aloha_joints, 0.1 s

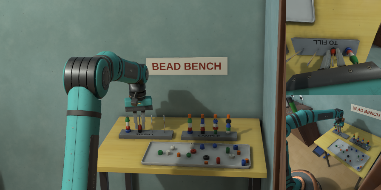R joints 22 19 90 0 71 -19, 778 -284 45, 0 0 -100, 5 100 0, 17. Camera -1025 -99 757, 95 -11 -30, -13 -99 -5
[0.377, 0.328, 1.573, -0.002, 1.236, -0.326, 0.16]

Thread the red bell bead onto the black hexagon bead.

[0.377, 0.329, 1.573, -0.001, 1.236, -0.326, 0.26]
